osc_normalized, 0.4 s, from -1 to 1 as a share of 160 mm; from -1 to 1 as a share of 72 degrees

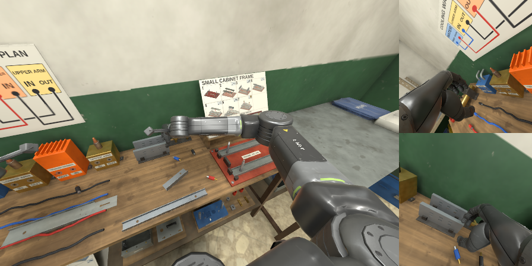R 577 -62 135, 16 19 -97, 99 -2 16, 33, tips 15 23 124, 23 71 126, 7 71 126, -10 40 66, -21 39 59. L 500 479 242, 21 49 -85, -62 -60 -50, 45, tips 15 -17 124, 21 -76 126, 4 -77 125, -12 -77 122, -28 -79 109. Base. Head -22 39. Camera 78 -31 588, 71 -29 -64, -38 -93 1

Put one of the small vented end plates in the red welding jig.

[0.249, 0.392, -0.077, 0.054, 0.122, 0.024, 0.32, 0.000, 0.000, 0.000, 0.000, 0.000, 0.000, 0.000, 0.000, 0.000, 0.000, 0.000, 0.000, 0.000, 0.000, 0.000, 0.001, 0.002, -0.001, -0.001, 0.001, 0.000, 0.05, 0.000, 0.000, 0.000, 0.000, 0.000, 0.000, 0.000, 0.000, 0.000, 0.000, 0.000, 0.000, 0.000, 0.000, 0.000, 0.000, 0.000, 0.000, 0.000, 0.000]
